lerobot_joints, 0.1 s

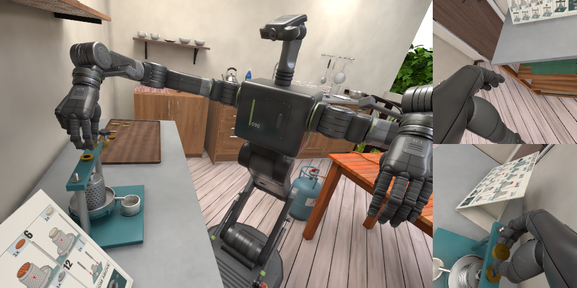R joints 103 42 -85 66 105 -68 -18, 621 -242 275, -1 2 -100, 75 67 1, 22, tips 15 27 124, 24 62 126, 6 64 125, -10 43 56, -22 42 51. L joints 97 93 -62 131 88 -85 38, 344 366 294, 0 0 -100, -100 1 0, 96, tips 15 12 123, 21 -106 124, 4 -106 125, -13 -107 122, -28 -104 102. Torso joints 274. Base. Camera 835 276 535, -76 -50 -42, -59 80 13
{"right_j1.pos": 103.2, "right_j2.pos": 42.3, "right_j3.pos": -85.2, "right_j4.pos": 65.8, "right_j5.pos": 104.6, "right_j6.pos": -68.1, "right_j7.pos": -18.3, "right_grip.pos": 23, "right_thumb_x.pos": 14.8, "right_thumb_y.pos": 26.6, "right_thumb_z.pos": 124.1, "right_index_x.pos": 23.8, "right_index_y.pos": 62.5, "right_index_z.pos": 125.5, "right_middle_x.pos": 6.2, "right_middle_y.pos": 64.0, "right_middle_z.pos": 124.6, "right_ring_x.pos": -10.3, "right_ring_y.pos": 43.2, "right_ring_z.pos": 56.0, "right_little_x.pos": -22.0, "right_little_y.pos": 41.8, "right_little_z.pos": 50.8, "left_j1.pos": 96.9, "left_j2.pos": 93.4, "left_j3.pos": -61.8, "left_j4.pos": 130.9, "left_j5.pos": 88.3, "left_j6.pos": -84.9, "left_j7.pos": 37.6, "left_grip.pos": 100, "left_thumb_x.pos": 15.1, "left_thumb_y.pos": 12.0, "left_thumb_z.pos": 123.1, "left_index_x.pos": 21.1, "left_index_y.pos": -105.7, "left_index_z.pos": 124.2, "left_middle_x.pos": 4.0, "left_middle_y.pos": -106.2, "left_middle_z.pos": 125.3, "left_ring_x.pos": -12.5, "left_ring_y.pos": -106.9, "left_ring_z.pos": 121.6, "left_little_x.pos": -28.1, "left_little_y.pos": -104.4, "left_little_z.pos": 102.2, "t1.pos": 273.9, "forward.pos": 0.0, "left.pos": 0.0, "turn_left.pos": 0.0}

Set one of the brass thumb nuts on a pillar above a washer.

{"right_j1.pos": 102.6, "right_j2.pos": 31.6, "right_j3.pos": -84.1, "right_j4.pos": 51.5, "right_j5.pos": 104.2, "right_j6.pos": -68.6, "right_j7.pos": -22.3, "right_grip.pos": 7, "right_thumb_x.pos": 16.6, "right_thumb_y.pos": 40.5, "right_thumb_z.pos": 120.2, "right_index_x.pos": 22.8, "right_index_y.pos": 54.6, "right_index_z.pos": 123.4, "right_middle_x.pos": 6.0, "right_middle_y.pos": 59.1, "right_middle_z.pos": 122.8, "right_ring_x.pos": -10.4, "right_ring_y.pos": 43.4, "right_ring_z.pos": 55.8, "right_little_x.pos": -21.5, "right_little_y.pos": 41.6, "right_little_z.pos": 51.2, "left_j1.pos": 96.9, "left_j2.pos": 93.4, "left_j3.pos": -61.8, "left_j4.pos": 130.9, "left_j5.pos": 88.3, "left_j6.pos": -84.9, "left_j7.pos": 37.6, "left_grip.pos": 100, "left_thumb_x.pos": 15.1, "left_thumb_y.pos": 12.0, "left_thumb_z.pos": 123.1, "left_index_x.pos": 21.1, "left_index_y.pos": -105.7, "left_index_z.pos": 124.2, "left_middle_x.pos": 4.0, "left_middle_y.pos": -106.2, "left_middle_z.pos": 125.3, "left_ring_x.pos": -12.5, "left_ring_y.pos": -106.9, "left_ring_z.pos": 121.5, "left_little_x.pos": -28.1, "left_little_y.pos": -104.4, "left_little_z.pos": 102.2, "t1.pos": 273.8, "forward.pos": 0.1, "left.pos": 0.1, "turn_left.pos": 0.0}
